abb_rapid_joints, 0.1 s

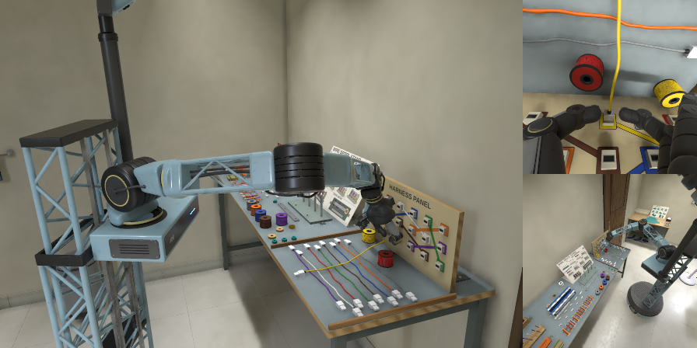R joints 21 79 71 91 -96 52 -41, 846 306 77, 35 21 -91, -43 90 5, 26, tips 0 -25 158, 30 120 161, 0 24 160, -30 123 158. Torso joints 567. Base. Camera 554 -997 719, -12 95 -29, 99 11 -4
MoveAbsJ [21.1,78.9,71.2,91.2,-95.7,52.4,-40.6], vmax, fine, tool0;
g_MoveTo 26.4;
Set_thumb [0.0,-25.4,158.2];
Set_index [30.3,119.9,161.2];
Set_middle [0.0,24.3,160.2];
Set_ring [-30.3,123.3,157.9];
Set_torso [566.8];
Set_base [0.0,0.0,0.0];

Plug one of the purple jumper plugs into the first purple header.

MoveAbsJ [24.0,75.6,71.7,97.3,-98.0,54.8,-28.8], vmax, fine, tool0;
g_MoveTo 24.9;
Set_thumb [0.0,-25.4,157.8];
Set_index [30.3,124.9,157.2];
Set_middle [0.0,22.8,159.6];
Set_ring [-30.3,124.1,157.2];
Set_base [-0.2,0.0,0.0];
